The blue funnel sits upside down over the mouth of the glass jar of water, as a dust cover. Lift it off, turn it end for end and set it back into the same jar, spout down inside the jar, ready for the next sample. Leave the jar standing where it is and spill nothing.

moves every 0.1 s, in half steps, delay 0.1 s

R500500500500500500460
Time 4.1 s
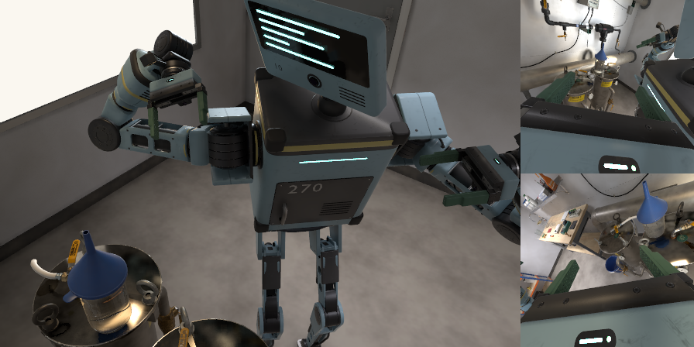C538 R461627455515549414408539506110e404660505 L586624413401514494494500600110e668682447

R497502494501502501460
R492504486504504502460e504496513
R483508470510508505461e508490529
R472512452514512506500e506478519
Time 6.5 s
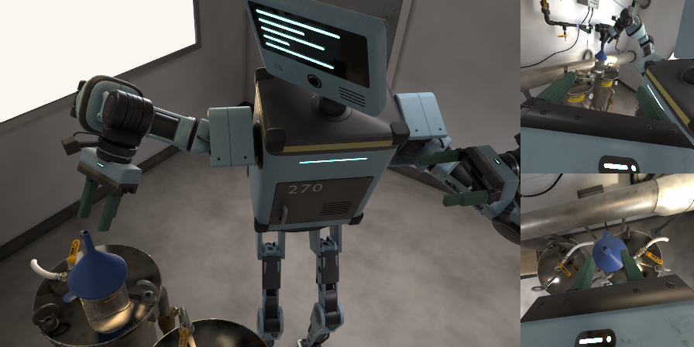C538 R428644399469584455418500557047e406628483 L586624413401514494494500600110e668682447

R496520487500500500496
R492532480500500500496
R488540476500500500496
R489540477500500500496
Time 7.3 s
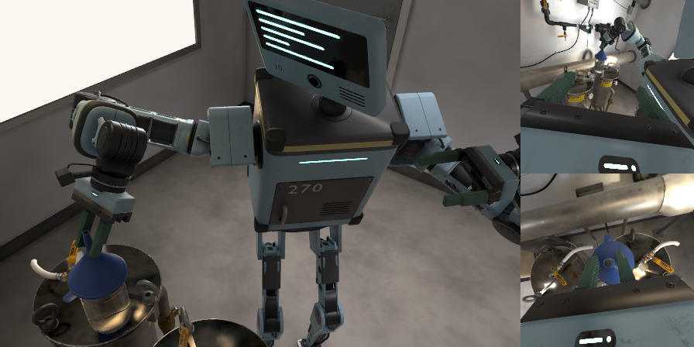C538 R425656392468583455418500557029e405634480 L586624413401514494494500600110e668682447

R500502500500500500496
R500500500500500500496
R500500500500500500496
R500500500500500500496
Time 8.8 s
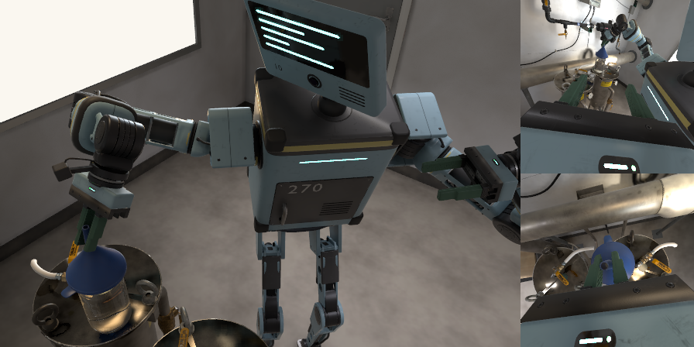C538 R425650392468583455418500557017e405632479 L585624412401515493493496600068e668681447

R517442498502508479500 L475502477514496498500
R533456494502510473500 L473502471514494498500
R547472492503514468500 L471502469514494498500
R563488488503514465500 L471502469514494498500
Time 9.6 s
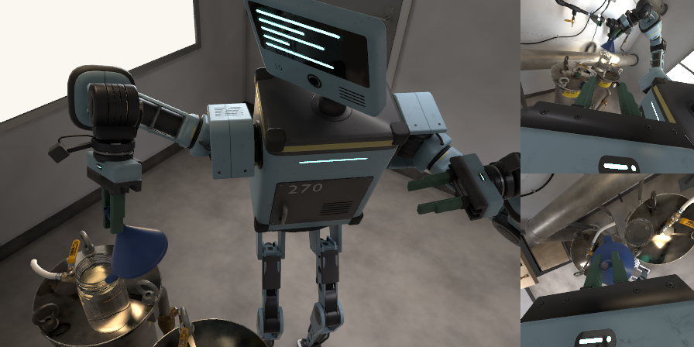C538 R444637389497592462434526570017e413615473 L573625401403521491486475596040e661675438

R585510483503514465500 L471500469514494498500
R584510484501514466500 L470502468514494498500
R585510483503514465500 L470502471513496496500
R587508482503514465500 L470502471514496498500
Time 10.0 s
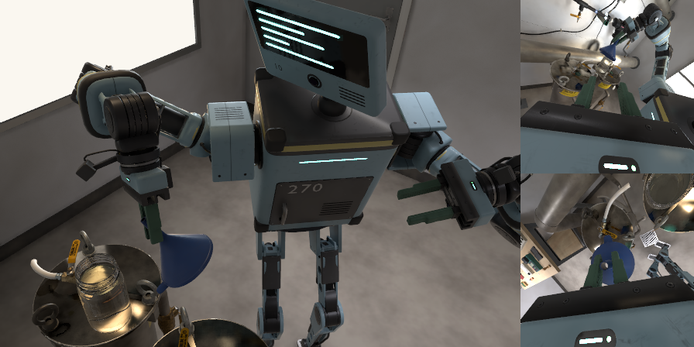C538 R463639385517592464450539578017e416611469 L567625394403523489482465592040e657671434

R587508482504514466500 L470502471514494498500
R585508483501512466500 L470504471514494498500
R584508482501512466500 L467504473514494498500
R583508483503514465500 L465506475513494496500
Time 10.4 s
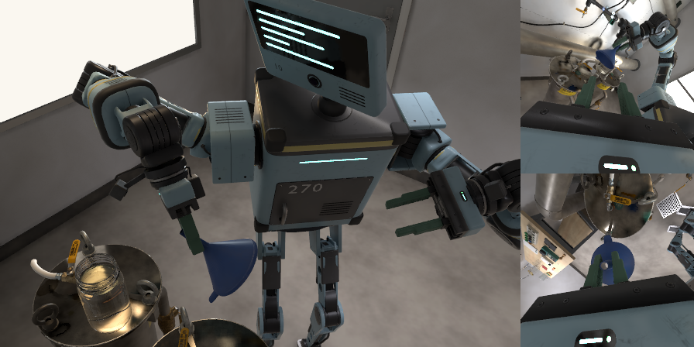C538 R480641382534587465467546583017e419608464 L561626388404526489478457588040e652667430

R583506483503514465500 L467506476511496498500
R583504483503514465500 L468506481513496499500
R577504483503514465500 L468508483514494498500
R567504487501514466500e504506477 L472508488514494498500
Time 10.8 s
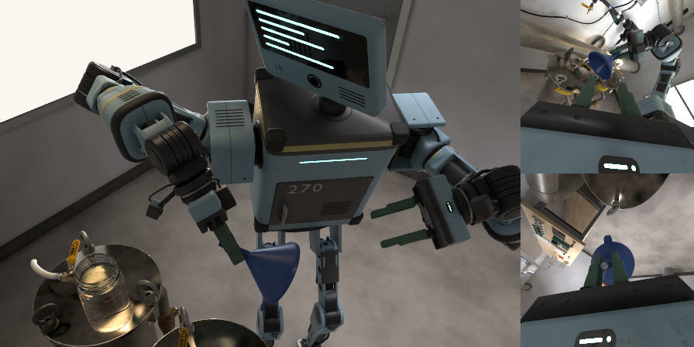C538 R500642378553576463491549587017e423606459 L553627382405530489474448581040e646664427

R557502488501514466500 L475506491514494498500
R546500490503512465500 L479506495514496498500
R536500491503512468500 L485508498513496496500
R524500494502510476500 L490506498509496497500
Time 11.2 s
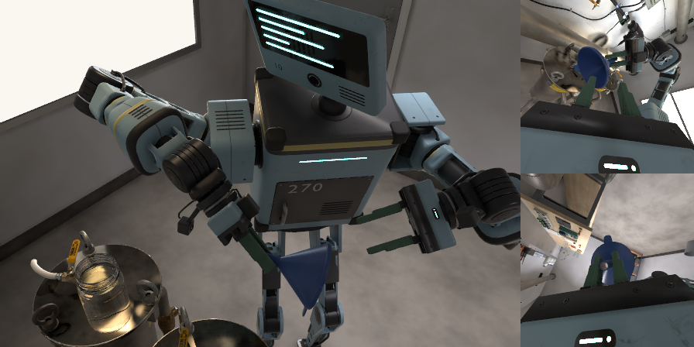C538 R513643376567562458513546588017e423608454 L547628380406533489470440574040e642662425

R514498498501506483500 L494502500506498500500
R507500499
hold
R500500500500500500500
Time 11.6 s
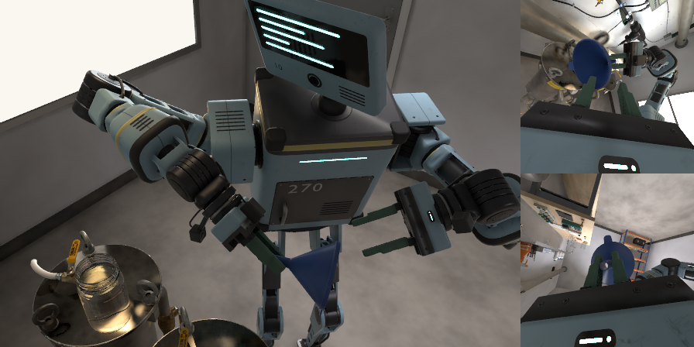C538 R517642375572553456523542588017e422609454 L545629380407534489469436570040e642661424

L500500500
L497500500500500500496
L489504500
L477508499501500501496
L462512500500500503496
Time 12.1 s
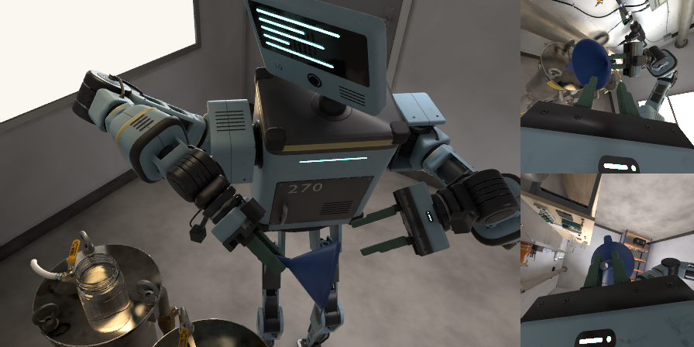C538 R517642375572553455523542588017e422609454 L544630380407534489469436570036e641661424

L452514498501500504496
L452514498500500503496
L459514497500500503496
L470510498501500501496
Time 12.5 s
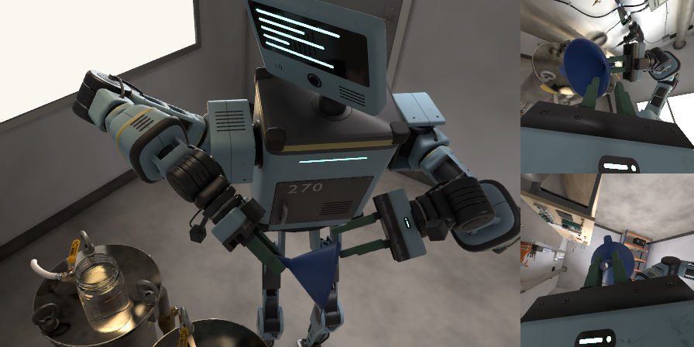C538 R517642375572553456523542588017e423609454 L535632380406532489470435570028e636663422

L483506497500500500496
L493502498500500500496
L497502500500498500496
L500500500500498500496
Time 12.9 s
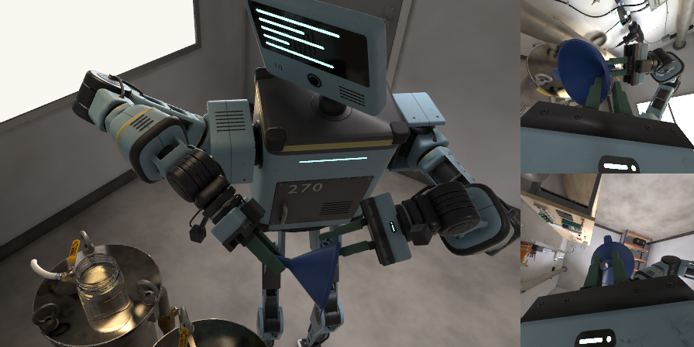C538 R517642375572553456523542588017e422609454 L531634379406531490471435570020e633663421

L503498500500500500496
L503500500500500500496
L500500500500500500496
L500500500500500500497
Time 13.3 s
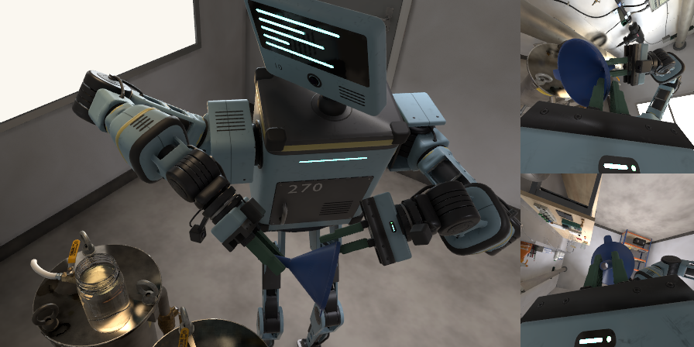C538 R517642375572553456523542588017e422609454 L531634379406531489470435570012e633663422

L500500500500500500497
hold
L500500500
R500500500500500500523
L500500500500500500497
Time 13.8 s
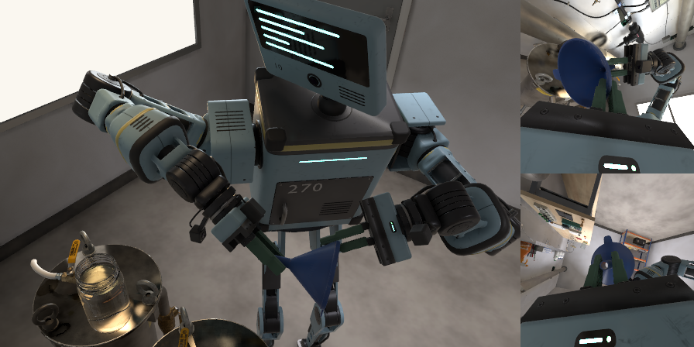C538 R517642375572553455523542588017e422609454 L531634379406531489470435570007e633663422

hold
hold
R499498501
R488490508
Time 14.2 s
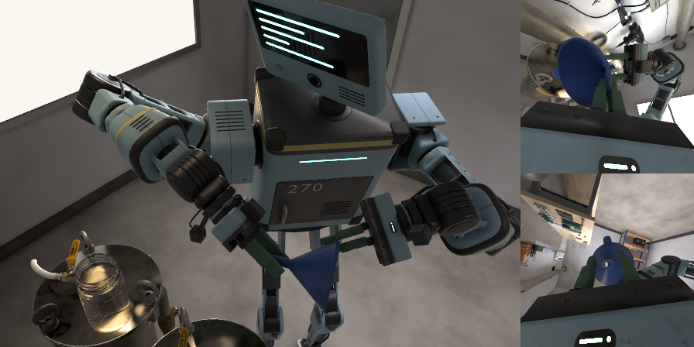C538 R517642375572553455523542588040e422609454 L531634379406531489470435570006e633663421

R474482516 L500498500497504500500
R458470525 L500498500492510497500
R449462534501498501500 L500500500486516494500
R452464534503492506500 L500502503479522492500
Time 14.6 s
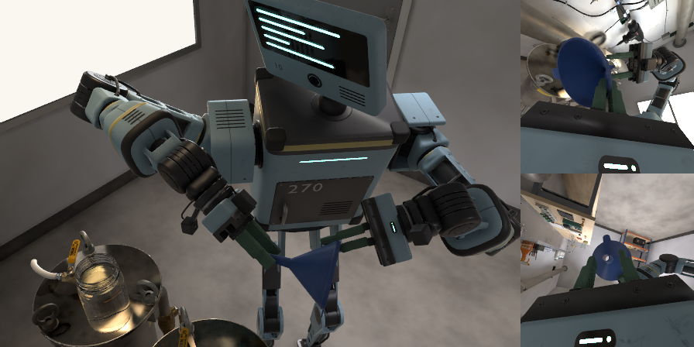C538 R512639378572553455523542588040e419612459 L531634379406532491472437572006e632663421

R462470530504486510500 L498504507475526491500
R474476527505482512500 L498506513475528491500
R481478526504480513500 L498506518475528491500
R485478528504480513500 L496508525476526489500
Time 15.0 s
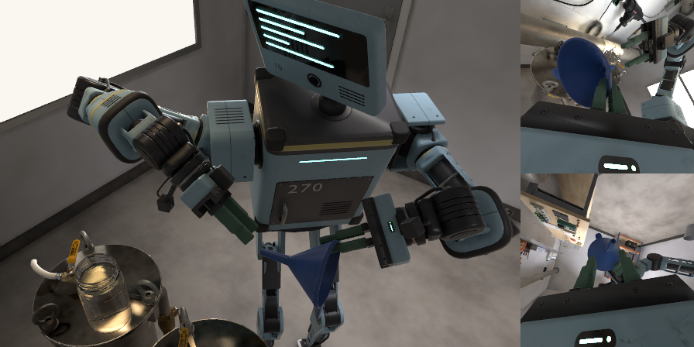C538 R503632385573558463512541590040e414616463 L531635381407537503483452586006e628661420

R486478529504480513500 L496510531476526489500
R489478529505478514500 L495512535475528491500
R489480529505478514500 L495512535475528491500
R490482531502480514500e509490495 L495510535476528489500
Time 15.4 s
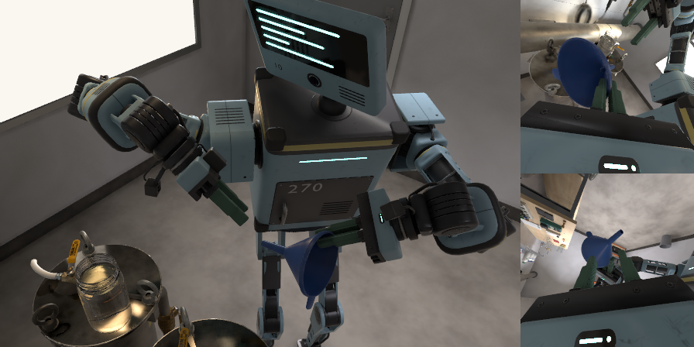C538 R499627391571566476494540592040e416614463 L530637387412546513499470595006e625659419

R493482534502480514500 L495510535476528489500
R495484535504480513500 L493510534476526492500
R497486538504478513500 L493510534476528492500
R503494538505478514500 L495510535476528489500
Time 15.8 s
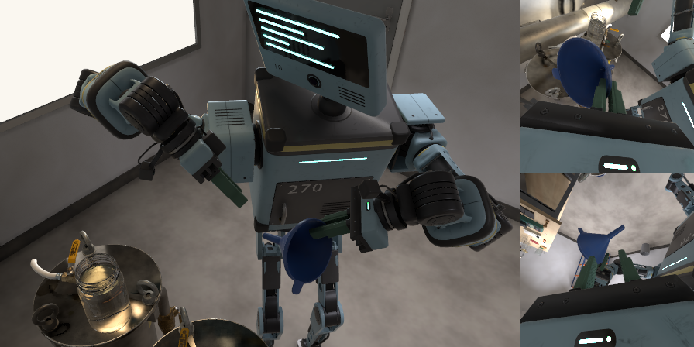C538 R498624397567573487478537590040e418611462 L529639394419554521515485598006e622657419

R504500537505480514500 L493510537476528489500
R506510536504480513500 L492510535475526491500
R510518534504478513500 L492510535475526491500
R512524527505478514500 L493508537475528491500
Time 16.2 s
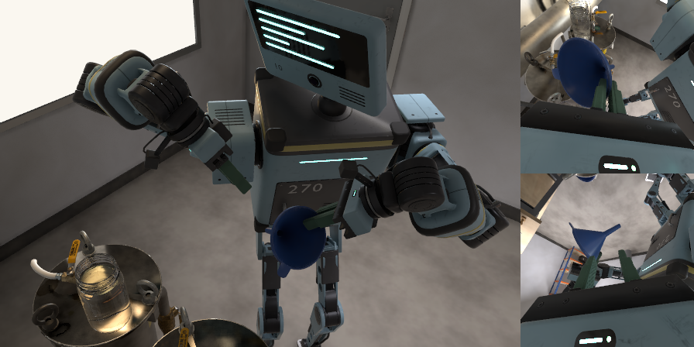C538 R498623407559581500458530586040e420608462 L527641402429565526537504593006e619654418

R511526520504480516500 L493508537476528489500
R508524514502480514500 L492508532476528489500
R505522512504478513500 L490508531475528491500
R503518509504480513500 L493506525476526492500
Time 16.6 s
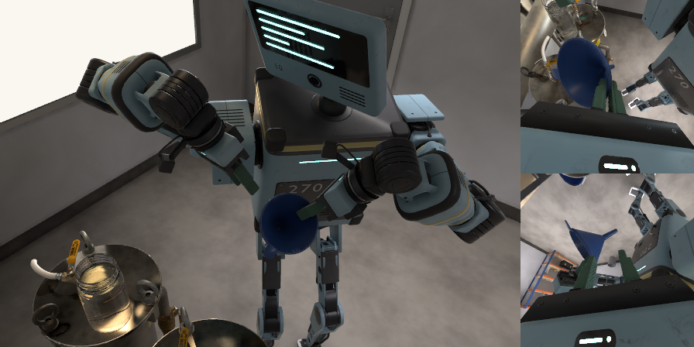C538 R501629411549586511442523578040e424605459 L525643410440575526556517581006e615650418

R503514506504482513500 L496502520479524492500
R501510504503486509500 L497502514483518494500
R500506503503490506500 L497502508490512495500
hold
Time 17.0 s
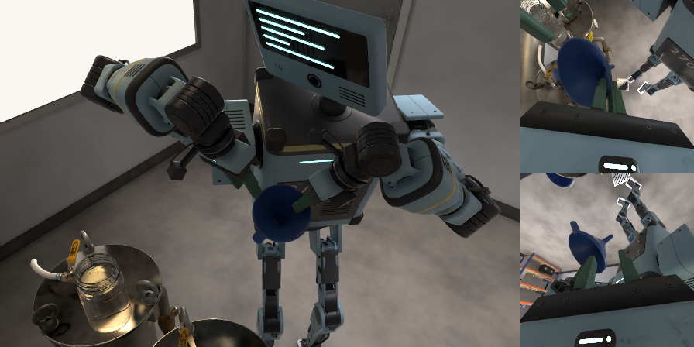C538 R501632413539590519430515570040e427602456 L524644415448582523570525567006e611646418

hold
hold
R508506503500500500496
R518516508497500500500
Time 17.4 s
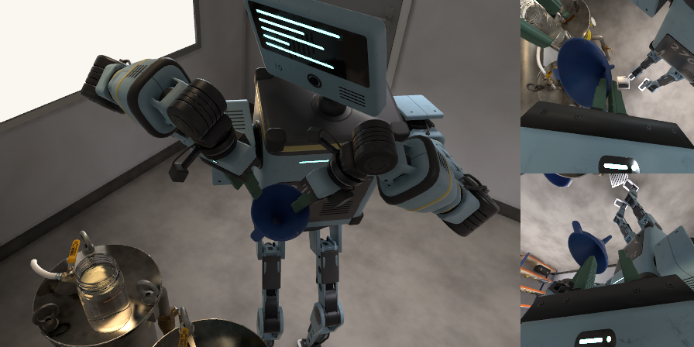C538 R501632413538590521429514569040e428602456 L524644415450583524572525564006e611646418

R525526512497500500496e499504496
R528532512
R525534509497500500496
R518532508
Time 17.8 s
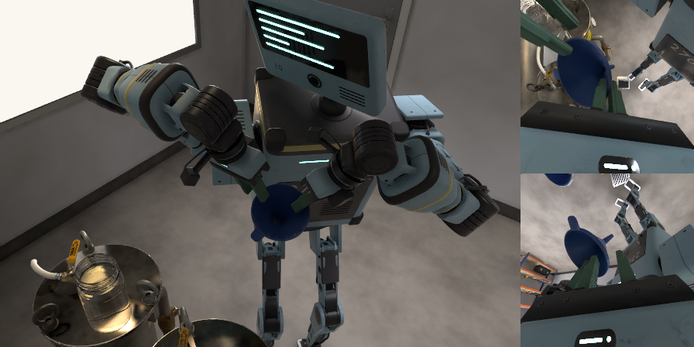C538 R506637415538590520429515568032e428602455 L524645415450583524572525565006e611646418

R511522506500500500496
R507514504
R504506502500500500496
hold
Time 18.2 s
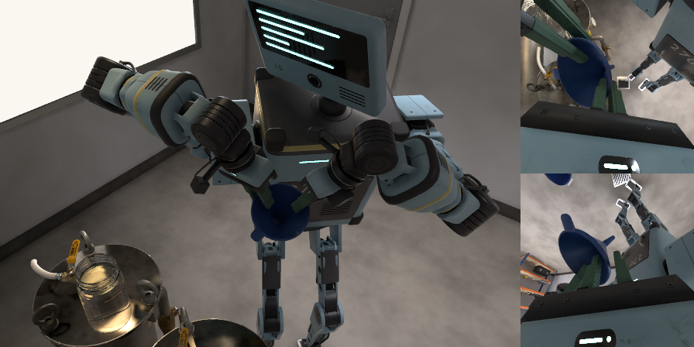C538 R509642417538591519429515568024e428602454 L524644415450583524572525565006e611646418

R500500500500500500496
hold
R500500500500500500496
hold
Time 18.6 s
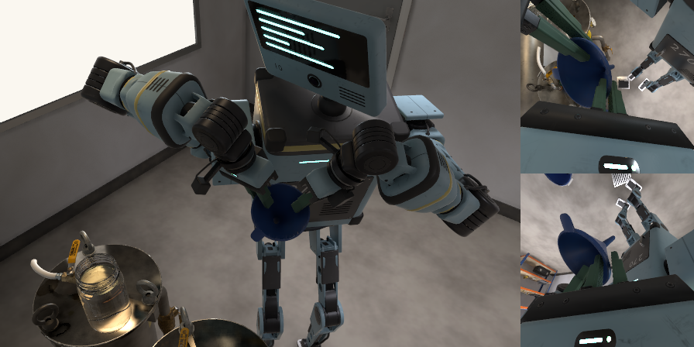C538 R509643417538591519429515568016e429602454 L524644415450583524572525565006e611646418

R500500500500500500497
hold
R500500500500500500497
hold
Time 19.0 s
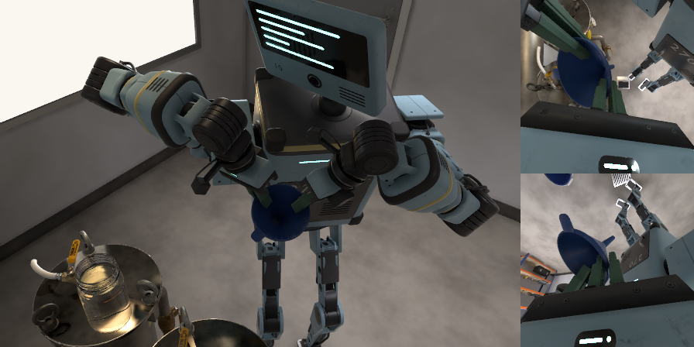C538 R509643417537591519429515568009e428602454 L524644415450583524572525565006e611646418

L499500501499500501539
hold
hold
hold
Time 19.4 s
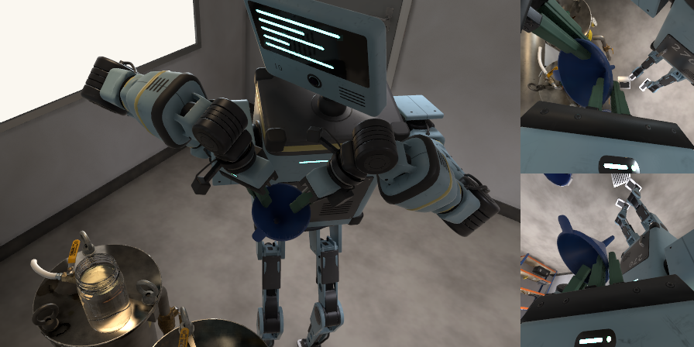C538 R509643417537591519429515568008e429602454 L524644415449583523572526565022e611646418

hold
hold
L501496499
R501498501500502500500 L510484496
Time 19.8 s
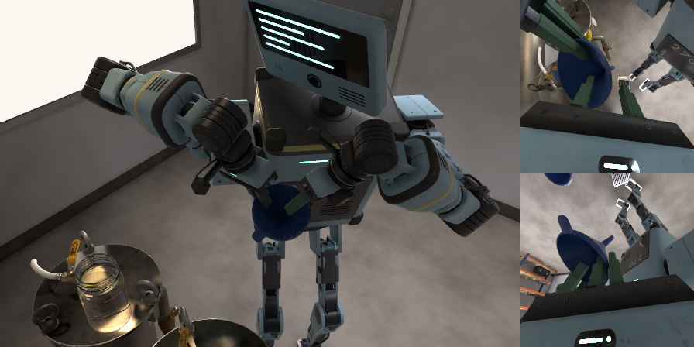C538 R509643417537591519429515568008e429602454 L524644415449583523572526565045e611646418

R500498503497504500500 L519468491
R498498507494512503500 L532450484e515458508
R494496508491520505500 L543436482e525442512
R481492506487524507500 L550432478e528442515
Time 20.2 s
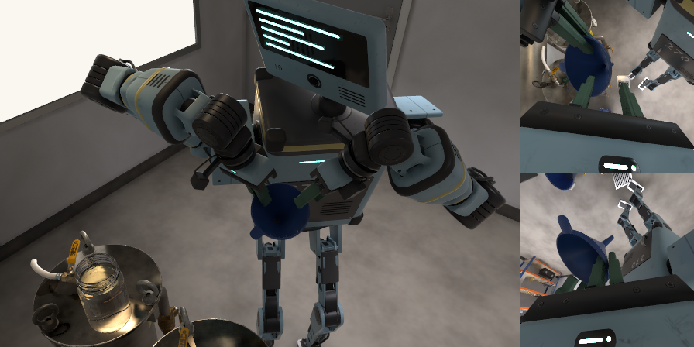C538 R509642418537592514433516572008e428602456 L529636412450583523572526565045e613641419

R464492506487526507500 L556442475e532448517
R442488499487528507500 L555454474e532454517
R422484493487530507500 L556468472e535460517
R407484488487528507500e455548539 L549478476e531474515
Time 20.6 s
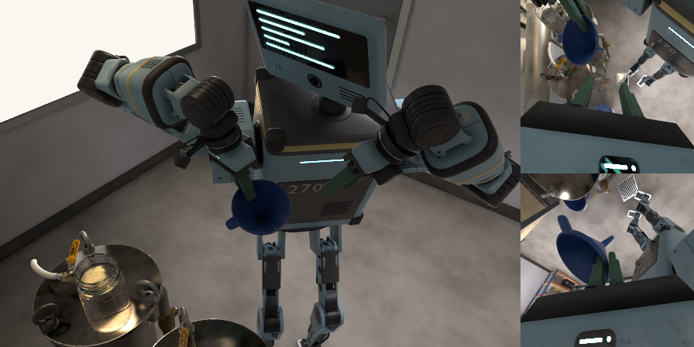C538 R499640418534594497448521583008e423603466 L541625407450583523572526564045e619629423

R400482487487528507500e455556534 L540484482e525480512
R397484484487528507500e459558527 L526492487e517486509
R396486482487528509500 L516494493e512488508
R397488481487528509500 L506498497e508494506
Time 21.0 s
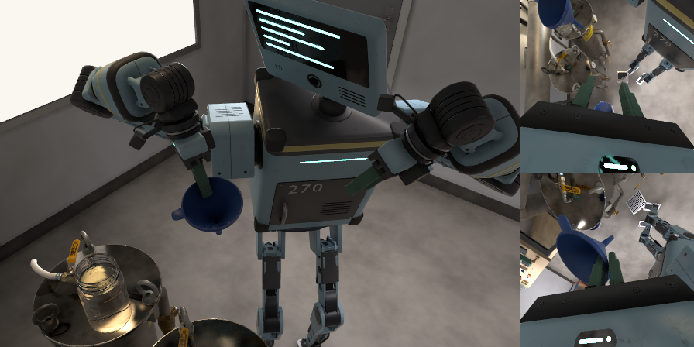C538 R478637415528594481465528590008e413615473 L548621404450583523572526564045e625625426

R397490481488528508500
R397492481488528508500
R397494481487528509500 L500500500
R397498481487530509500e481552506
